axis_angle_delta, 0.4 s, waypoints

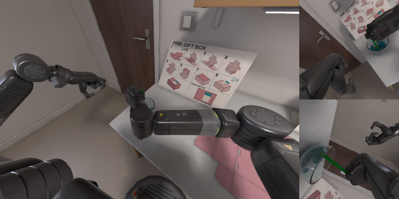R 456 240 939, 96 0 -29, 0 100 0, 0, tips 14 40 123, 22 51 125, 7 50 125, -10 43 56, -22 42 51. L 368 432 953, 8 -2 -100, -96 26 -8, 22, tips 16 -21 107, 16 -73 108, 6 -44 74, -10 -40 66, -22 -39 59. Base. Head 24 38. Camera 148 39 1270, 61 32 -73, 40 -91 -6

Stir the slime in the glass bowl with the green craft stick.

right position: -0.6 -3.0 0.0; rotation: -0.57 0.03 -0.82 0.2; gripper: 0.0; thumb: 0.2 2.6 -1.3; index: -0.2 -1.3 -0.5; middle: -0.2 -1.4 -0.9; ring: 0.0 0.0 0.0; little: 0.1 -0.1 0.1
left position: 0.0 0.0 0.0; gripper: 2.2; thumb: 0.0 0.0 0.0; index: 0.0 0.0 0.0; middle: 0.0 0.0 0.0; ring: 0.0 0.0 -0.1; little: 0.0 0.0 0.0
base: 0.0 0.0 0.0
head: -0.1 0.0
